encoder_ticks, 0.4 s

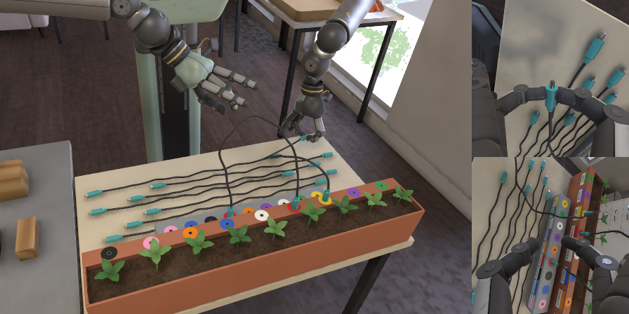R joints 90 48 -94 132 -44 -19 135, 482 -1 245, 37 61 -70, 73 27 62, 27, tips 0 -24 145, 23 103 129, 0 22 147, -23 99 132. L joints 79 65 -106 124 -63 -25 -21, 419 288 41, 18 -3 -98, 95 27 17, 7, tips 0 14 128, 23 -86 142, 0 -10 129, -23 -79 144. Torso joints 747. Base. Camera 1162 -278 711, -70 32 -64, 37 93 7
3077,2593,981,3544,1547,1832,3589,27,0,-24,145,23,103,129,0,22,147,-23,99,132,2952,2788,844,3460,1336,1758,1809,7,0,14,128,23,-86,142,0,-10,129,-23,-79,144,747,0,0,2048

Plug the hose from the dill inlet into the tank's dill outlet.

2996,2554,980,3581,1644,1682,3773,28,0,-24,144,23,103,129,0,22,147,-23,103,129,2885,2933,841,3575,1661,1619,1445,0,0,-2,117,23,-89,140,0,16,110,-23,-78,145,746,0,0,2048
